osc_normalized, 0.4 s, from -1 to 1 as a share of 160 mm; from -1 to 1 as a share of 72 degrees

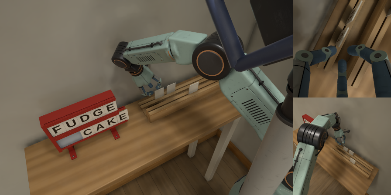R 499 277 106, 11 -44 -89, -97 -24 0, 24, tips 0 -20 146, 18 10 146, -17 10 146. Base. Camera -154 444 765, 67 -14 -73, -25 -97 -5

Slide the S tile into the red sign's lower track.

[0.029, -0.069, -0.217, 0.000, 0.000, 0.000, 0.69, 0.000, 0.016, 0.000, -0.013, -0.010, 0.001, 0.011, -0.005, 0.002, 0.000, 0.000, 0.000]
